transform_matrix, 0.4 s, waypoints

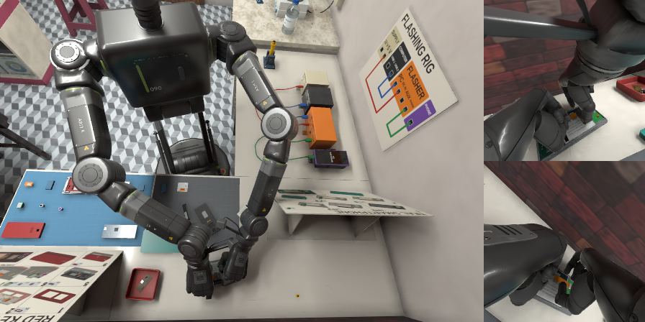R 665 -37 12, 0 -1 -100, 98 -17 0, 8, tips 18 30 107, 18 63 108, 7 43 72, -10 41 62, -22 39 57. L 662 -3 17, 9 -55 -83, -92 28 -29, 0, tips 21 -44 80, 17 -48 125, 6 -43 74, -10 -41 67, -22 -38 60. Base. Camera 632 16 825, -38 21 -90, 31 95 9
right matrix: 0.174 0.985 -0.004 0.665 0.985 -0.174 -0.006 -0.037 -0.007 -0.003 -1.000 0.012; gripper: 0.008; thumb: 0.018 0.030 0.107; index: 0.018 0.063 0.108; middle: 0.007 0.043 0.072; ring: -0.010 0.041 0.062; little: -0.022 0.039 0.057
left matrix: -0.392 -0.915 0.091 0.662 -0.784 0.281 -0.553 -0.003 0.480 -0.288 -0.828 0.017; gripper: 0.000; thumb: 0.021 -0.044 0.080; index: 0.017 -0.048 0.125; middle: 0.006 -0.043 0.074; ring: -0.010 -0.041 0.067; little: -0.022 -0.038 0.060
base: 0.000 0.000 0.000

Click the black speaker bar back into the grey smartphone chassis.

right matrix: 0.174 0.985 -0.005 0.665 0.985 -0.174 -0.006 -0.037 -0.007 -0.004 -1.000 0.040; index: 0.018 0.062 0.108; middle: 0.007 0.044 0.073; ring: -0.010 0.040 0.064; little: -0.021 0.039 0.059
left matrix: -0.390 -0.917 0.089 0.627 -0.787 0.281 -0.549 0.019 0.478 -0.284 -0.831 0.047; thumb: 0.022 -0.045 0.081; ring: -0.010 -0.040 0.067
